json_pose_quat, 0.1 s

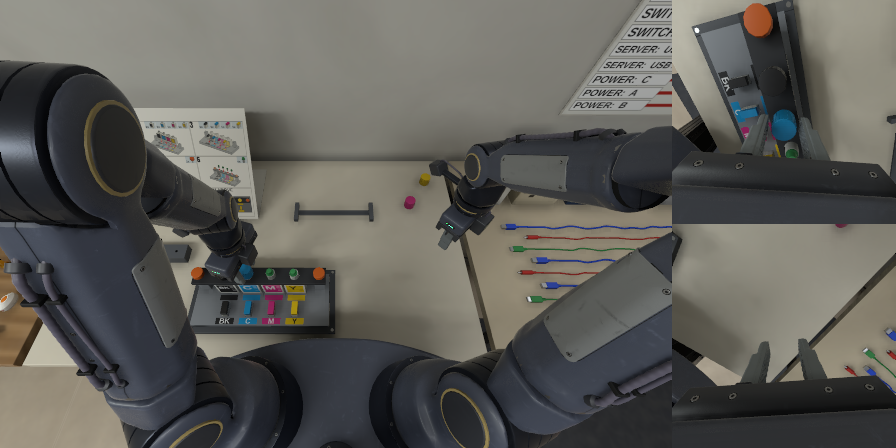R 375 -246 972, 0 0 -100, 68 -73 0, 35. L 328 203 911, -1 0 -100, 95 -31 0, 38. Base. Head 0 57. Camera 42 -1 1546, 54 0 -84, 0 -100 0
{"right": {"position": [0.375, -0.246, 0.972], "rotation": [0.001, 0.930, 0.368, -0.002], "gripper": 0.035}, "left": {"position": [0.328, 0.203, 0.911], "rotation": [0.001, -0.809, -0.588, 0.003], "gripper": 0.038}, "base": [0.000, 0.000, 0.000], "head": [-0.002, 0.999]}

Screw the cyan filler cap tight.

{"left": {"position": [0.328, 0.202, 0.911], "rotation": [0.001, -0.636, -0.772, 0.003]}}
